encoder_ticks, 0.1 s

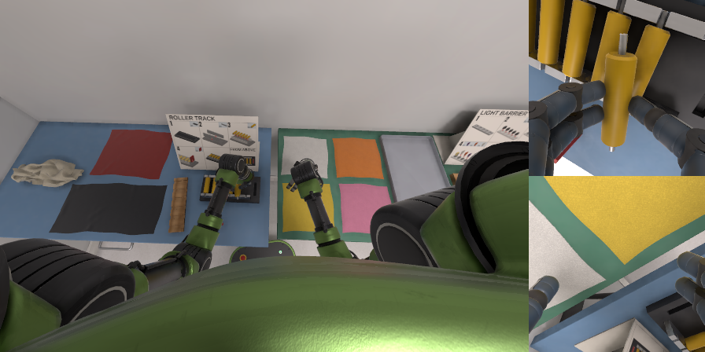R joints -7 -17 112 -28 -64 -123, 427 -212 927, 10 10 -99, -75 67 -1, 99, tips 0 -59 145, 12 58 147, -12 57 146. L joints -25 1 93 17 -84 116, 436 70 899, 0 36 -93, 3 -93 -36, 18, tips 0 18 145, 12 -17 146, -12 -17 146. Torso joints 781. Base. Head -9 66. Camera 91 -9 1764, 40 -6 -91, -15 -99 0
1966,1857,3323,1731,1320,650,99,0,-59,145,12,58,147,-12,57,146,1763,2060,3101,2239,1090,3370,18,0,18,145,12,-17,146,-12,-17,146,781,0,0,2048,1951,2797

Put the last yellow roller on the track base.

1966,1857,3324,1732,1320,650,100,0,-59,145,12,58,147,-12,58,146,1709,2115,3027,2242,1071,3295,2,0,4,141,12,-6,142,-12,-5,142,781,0,0,2048,1951,2797
